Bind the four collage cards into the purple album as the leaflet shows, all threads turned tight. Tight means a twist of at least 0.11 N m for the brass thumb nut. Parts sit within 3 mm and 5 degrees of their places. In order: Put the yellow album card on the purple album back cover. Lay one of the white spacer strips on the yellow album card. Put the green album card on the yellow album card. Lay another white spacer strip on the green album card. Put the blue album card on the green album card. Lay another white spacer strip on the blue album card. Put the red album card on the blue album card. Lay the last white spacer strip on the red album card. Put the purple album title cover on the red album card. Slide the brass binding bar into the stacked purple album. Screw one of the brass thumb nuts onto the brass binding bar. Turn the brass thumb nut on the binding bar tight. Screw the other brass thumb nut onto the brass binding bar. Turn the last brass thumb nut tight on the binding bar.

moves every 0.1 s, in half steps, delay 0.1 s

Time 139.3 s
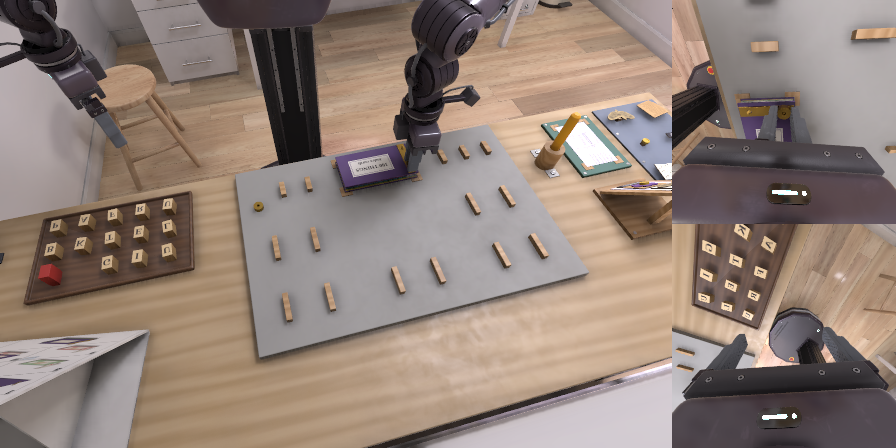C558 R396619375500600500433500575110e343535423 L538651379500600499512499401018e592555422

L501500501500500500512
hold
hold
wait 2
L499498501
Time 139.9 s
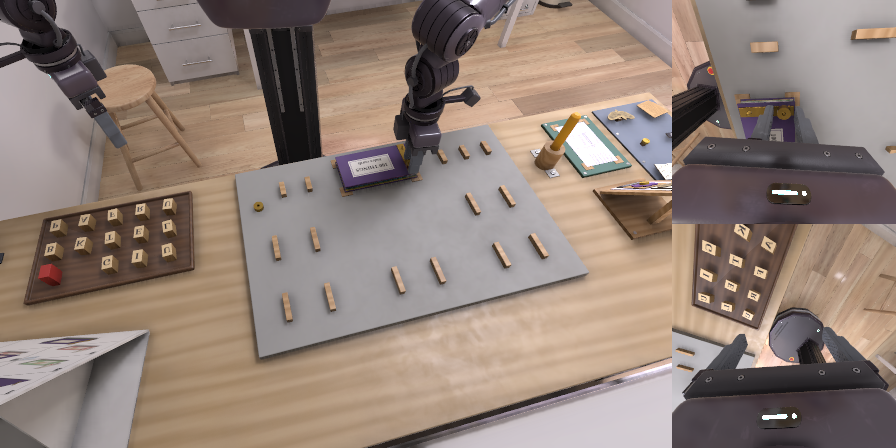C558 R396619375500600500433500575110e343535423 L539651379500600500512499401030e592555422

L497496503500498500500
L493486501500494500500
L483478496500484500500
L450480486500456500500e476476446
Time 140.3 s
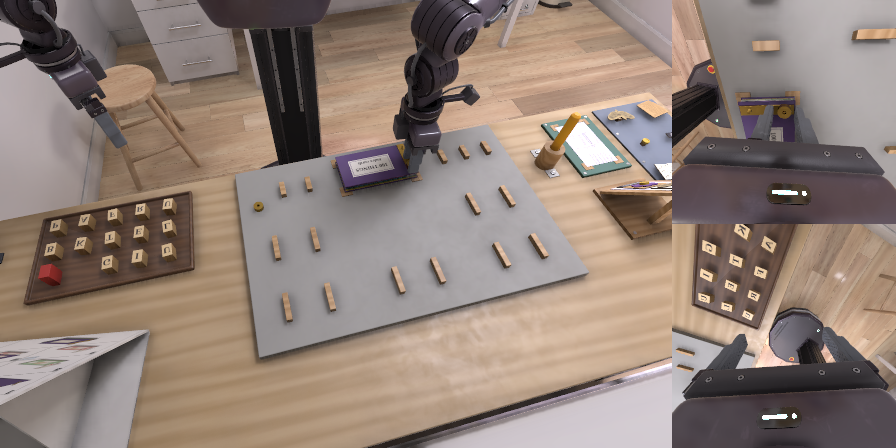C558 R396619375500600500433500575110e343535423 L538650379500600500514500401030e592555422

L416488476500428500500e450474410
L399494473500412500500e438482399
L395498474500406500500e432494405
L392498474499402501500e419500408
